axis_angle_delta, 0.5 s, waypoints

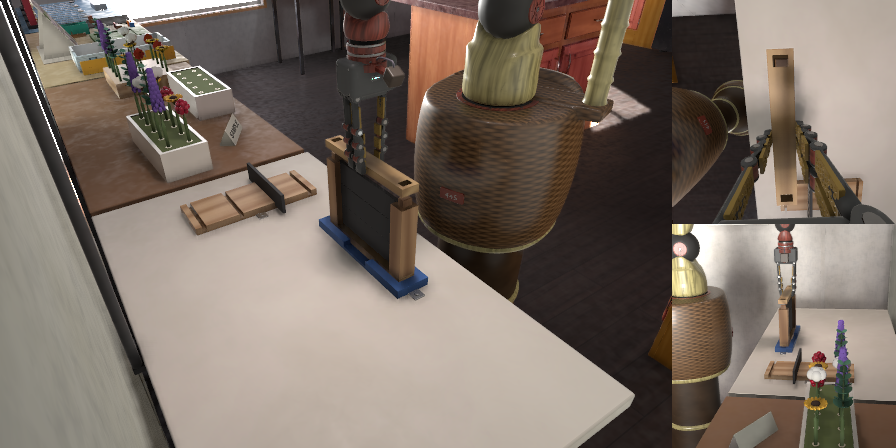R 443 -50 222, 1 2 -100, 96 -29 0, 35. Base. Camera 1081 458 628, -60 -57 -56, -66 75 -4

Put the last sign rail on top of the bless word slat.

position: 0.0 0.0 -0.2; rotation: -0.94 0.13 0.32 0.1; gripper: 0.1
